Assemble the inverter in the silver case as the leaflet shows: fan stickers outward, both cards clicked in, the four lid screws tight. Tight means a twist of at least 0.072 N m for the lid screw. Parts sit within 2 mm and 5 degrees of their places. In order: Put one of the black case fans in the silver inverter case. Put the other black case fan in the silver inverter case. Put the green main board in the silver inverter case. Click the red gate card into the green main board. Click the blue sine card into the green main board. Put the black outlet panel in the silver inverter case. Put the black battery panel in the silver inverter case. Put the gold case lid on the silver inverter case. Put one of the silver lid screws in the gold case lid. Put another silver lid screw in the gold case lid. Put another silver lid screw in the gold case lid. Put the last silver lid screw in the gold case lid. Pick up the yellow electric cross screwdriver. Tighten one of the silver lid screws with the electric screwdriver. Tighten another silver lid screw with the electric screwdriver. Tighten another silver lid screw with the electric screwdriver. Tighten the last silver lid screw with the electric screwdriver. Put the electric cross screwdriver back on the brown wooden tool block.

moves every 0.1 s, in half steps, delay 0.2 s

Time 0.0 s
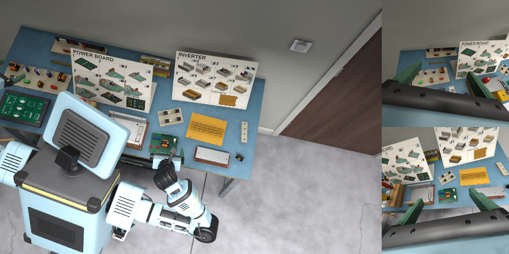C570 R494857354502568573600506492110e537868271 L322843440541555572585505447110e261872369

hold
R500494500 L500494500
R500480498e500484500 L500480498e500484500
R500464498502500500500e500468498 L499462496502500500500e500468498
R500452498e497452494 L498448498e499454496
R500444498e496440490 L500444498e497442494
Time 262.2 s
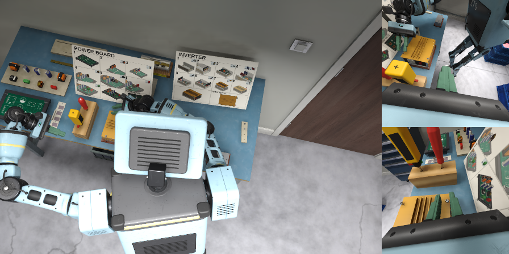C570 R425910419418557507508500600021e541879382 L377872373580558483479500402000e344844306

R607500484
R607500484
R606502482
R607500484500502500500
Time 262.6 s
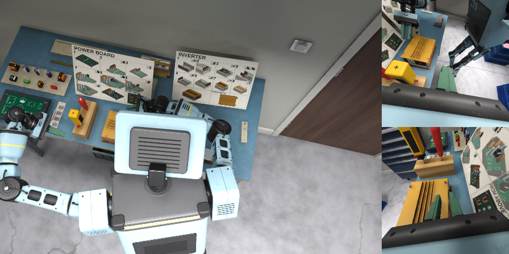C570 R449908416418557507508500600021e564881381 L377872373580558483479500402000e344844306

R607502486500508500500e604490466
R607500486500514500500
R607502486498518500500
R607502488498522500500
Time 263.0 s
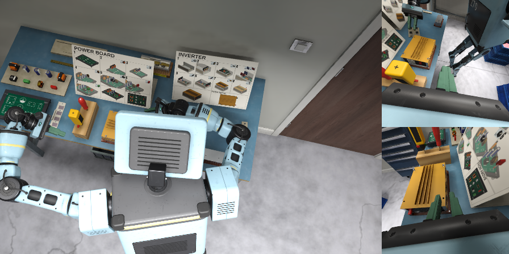C570 R470908413419557511513499599021e587879373 L377872373580558483479500402000e344844306

R606502490500524500500
R608500490500524500500
R607500488500524500500
R607502488500524500500
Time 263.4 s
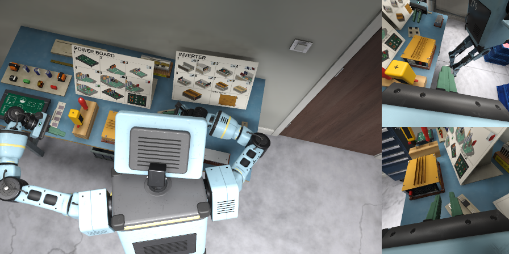C570 R493908411422557524529500596021e607875360 L377872373580558483479500402000e344844306

R607502488500522500500e569446427
R607500488500522498500e561438429
R609502488500524498500e554434426
R607502488500524500500
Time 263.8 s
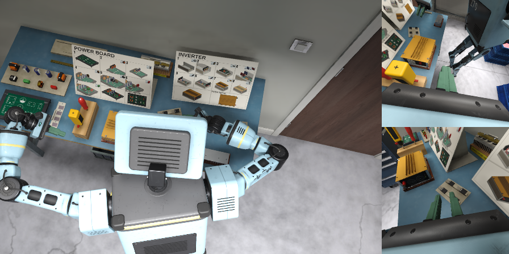C570 R517908408427557538546500589021e623864343 L377872373580558483479500402000e344844306

R610500490500524500500
R607500488500524500500
R609502488500524500500
R607502488500522500500
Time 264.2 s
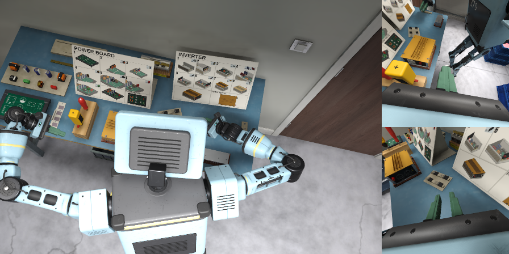C570 R541908406436557551562500579021e631848327 L377872373580558483479500402000e344844306

R607500488500524500500
R609500488500524500500
R609500488500524500500
R611502487500524500500
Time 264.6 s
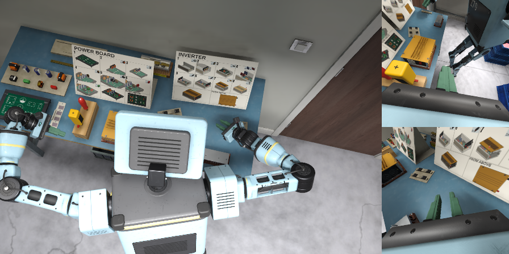C570 R565908403446557562575500566021e633833315 L377872373580558483479500402000e344845306

R609500488500524500500
R606506488500522500500
R590528491500520500500
R570552492500516500500
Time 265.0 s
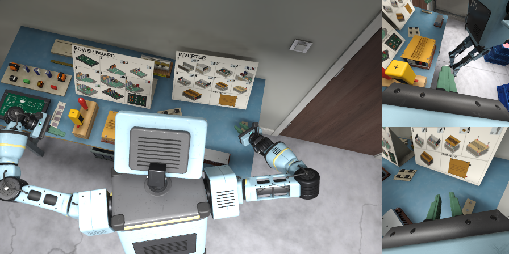C570 R590908400458557570586500551021e631821310 L377872373580558483479500402000e344844306

R538560496500508500500
R512556498
R500534500
hold
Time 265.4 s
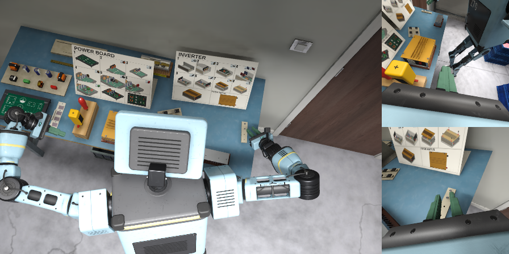C570 R602918398464557574590500543021e632828311 L377872373580558483479500402000e344845306

R500500500
hold
hold
hold
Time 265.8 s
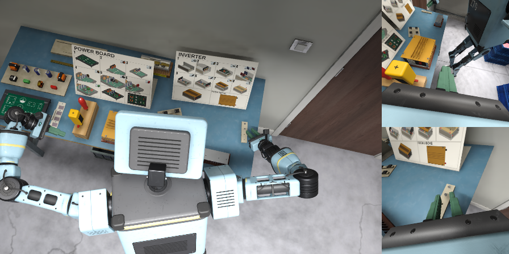C570 R602921398465557574590500543021e633829312 L377872373580558483479500402000e344844306

hold
R489512520
R480526538
R478532538
R484530527
R492526513
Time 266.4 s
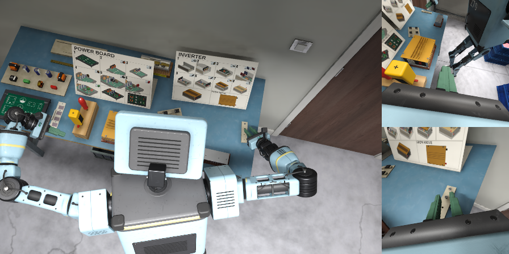C570 R599925404464557574590500543021e633836316 L377872373580558483479500402000e344845306

R499520504
R502512500
hold
hold
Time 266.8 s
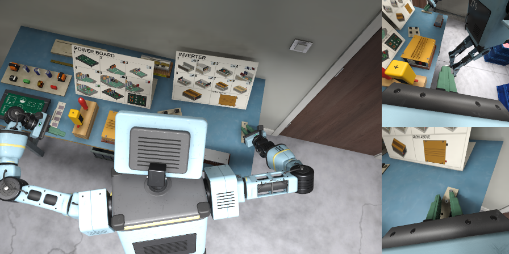C570 R598930406465557574590500543021e633840318 L377872373580558483479500402000e344844306

hold
R500500500500500500479
hold
hold
hold
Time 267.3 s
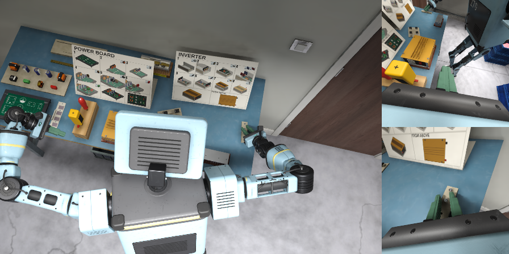C570 R598930406465557574590500543009e633840318 L377872373580558483479500402000e344844306

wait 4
R500492500
R500482500
R500466500
R500450500
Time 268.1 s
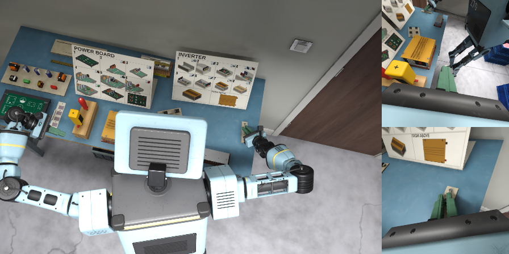C570 R598929406465557574590500543008e633839318 L377872373580558483479500402000e344844306

R500446500
R498452498
R498466500
R500484500
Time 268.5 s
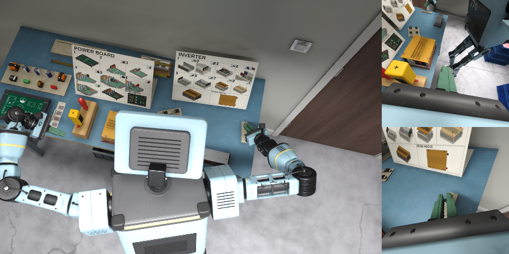C570 R598919406465557574590500543008e633831314 L377872373580558483479500402000e344844306

hold
hold
B499501500
B491504499
B478510498
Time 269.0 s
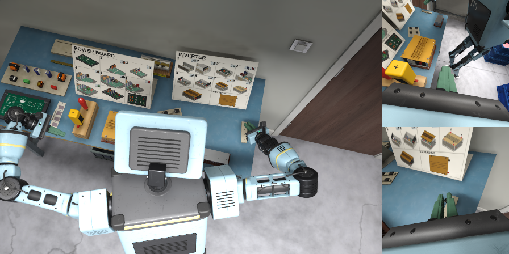C570 R597916406464557574590500543008e633830313 L377872373580558483479500402000e344845306

B466515498
B462517498
B469515498
B484508498
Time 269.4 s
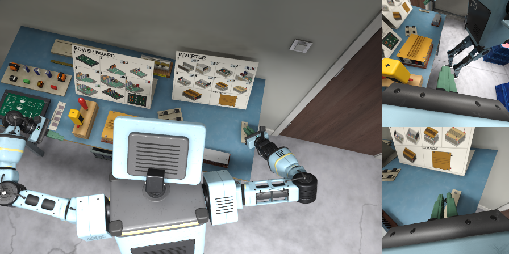C570 R594915392465557574590500543008e629830299 L374872360580558483478500402000e340845293

hold
hold
hold
hold
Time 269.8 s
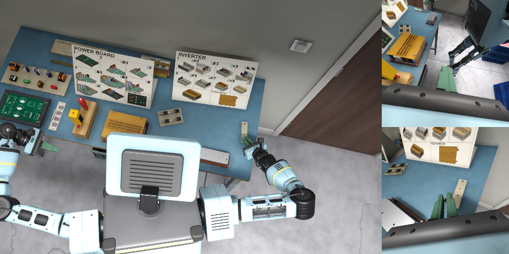C570 R593916387465557574591500542008e628830294 L373872356580558482478500402000e339845289

hold
hold
hold
hold
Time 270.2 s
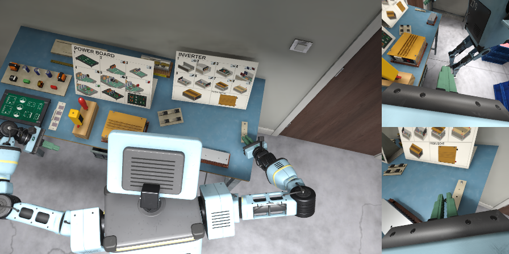C570 R593916387465557574591500543008e628830294 L373872356580558482478500402000e339844290

Re501506494
Re502512489
Re502514489
hold
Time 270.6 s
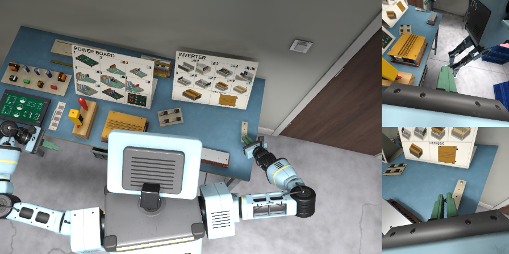C570 R593916387465557574591500543008e628831293 L373872356580558482478500402000e339845290

Re502512489
hold
R502498502e502512488
Re501510492
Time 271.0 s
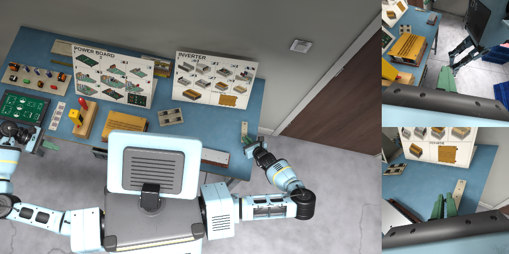C570 R593916387465557574590500543008e628833291 L373872356580558482478500402000e339844290

R499496504
R483484519
R464464541
R451450557
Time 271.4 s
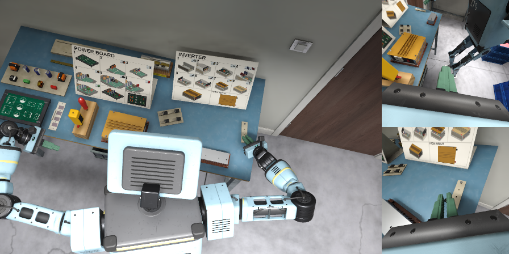C570 R593915388465557574590500543008e628835291 L373872356580558482478500402000e339845290

R446444566
R442442567
R442442565
R428450555502490500500
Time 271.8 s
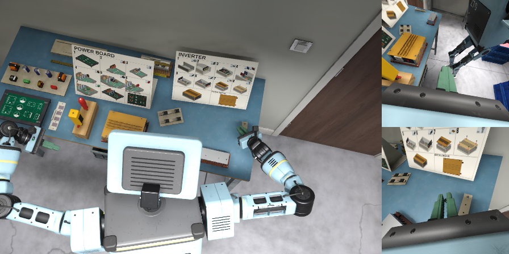C570 R580903403465558574590500543008e628838299 L373872356580558482478500402000e339845290

R413462539502480500500
R404478520500472500500
R399492505500466500500
R400498497500462502500
